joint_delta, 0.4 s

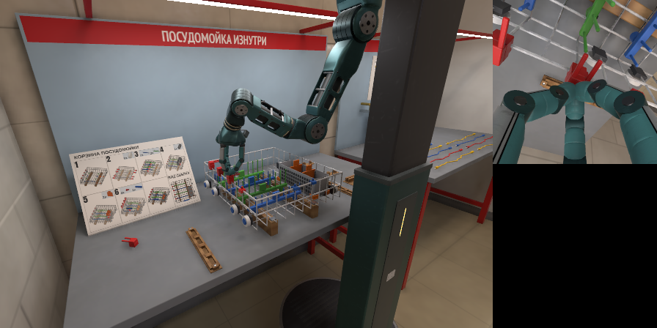R joints -78 18 102 -38 -105 -110, 218 395 203, -3 13 -99, -100 7 4, 0, tips 0 -6 152, 6 4 152, -6 3 153. Torso joints 829. Base. Camera -480 731 505, 81 -47 -34, -51 -86 -4

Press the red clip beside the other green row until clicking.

R506547518493443450504t500487499i510506499m491505498 T499 B500500500
